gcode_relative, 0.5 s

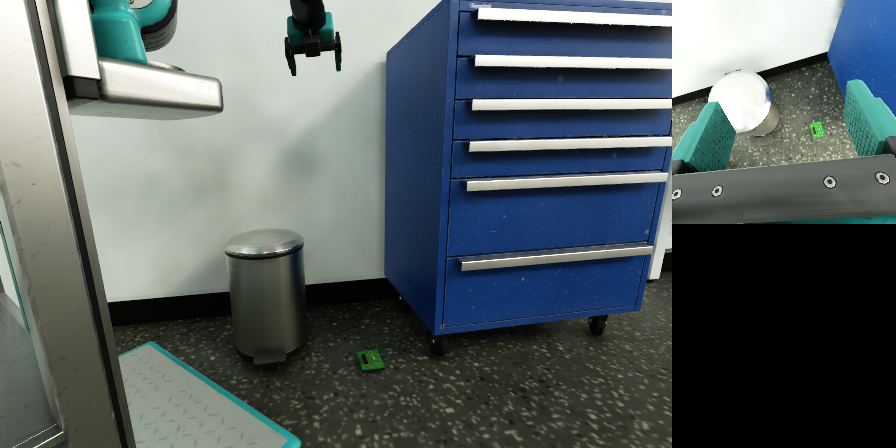R 626 -99 834, 68 43 -59, 58 -81 7, 94. Camera -14 -613 636, 79 57 -22, 58 -81 -3

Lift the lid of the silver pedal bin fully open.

G91 G1 X-3.8 Y33.3 Z-105.2 A-1.4 B2.9 C3.5 S94.0
